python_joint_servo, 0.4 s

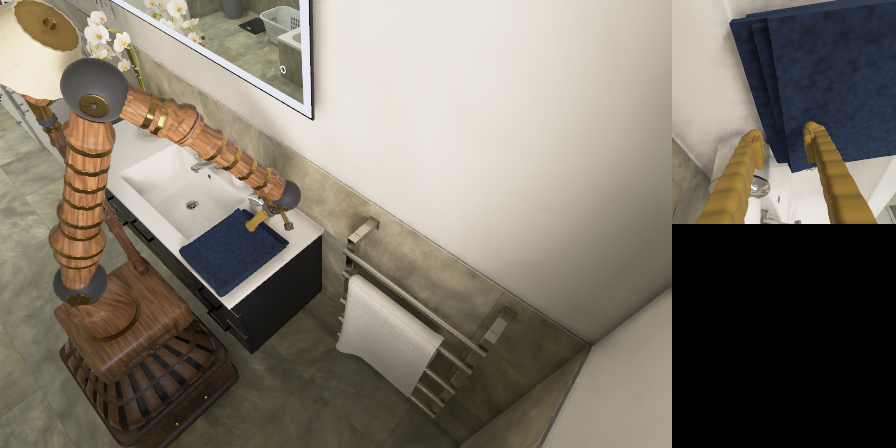R joints -58 22 121 33 61 36, 198 574 895, -56 1 -83, -1 -100 0, 50. Camera 1041 39 2038, -42 49 -77, 74 68 3
arm.servo_j([-1.013, 0.378, 2.115, 0.578, 1.065, 0.626])
arm.gripper.move(0.050)

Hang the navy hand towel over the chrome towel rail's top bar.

arm.servo_j([-1.010, 0.380, 2.132, 0.580, 1.050, 0.613])
